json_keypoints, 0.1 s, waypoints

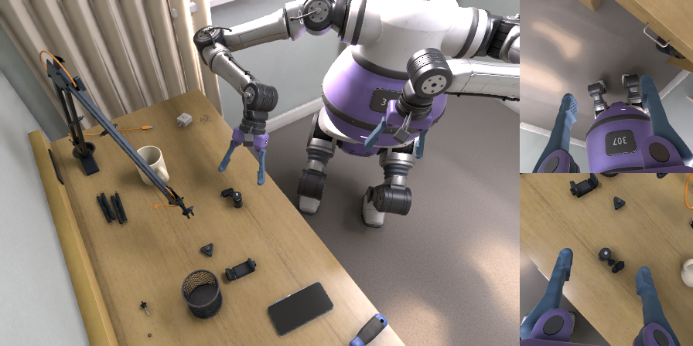R 503 -381 103, 58 -11 -81, -18 -98 0, 100. L 445 -21 237, 0 0 -100, 0 -100 0, 100. Camera 1041 -210 838, -59 -13 -79, -22 97 0
{"right": {"points": [433.7, -368.0, 200.0, 513.9, -321.7, 102.8, 492.5, -439.8, 103.1]}, "left": {"points": [444.6, -20.7, 357.1, 444.6, -80.7, 237.1, 444.5, 39.3, 237.1]}}

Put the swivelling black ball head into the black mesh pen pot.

{"right": {"points": [436.4, -369.3, 195.1, 516.5, -322.9, 97.9, 495.2, -441.0, 98.1]}, "left": {"points": [444.5, -20.8, 357.1, 444.6, -80.8, 237.1, 444.5, 39.2, 237.1]}}
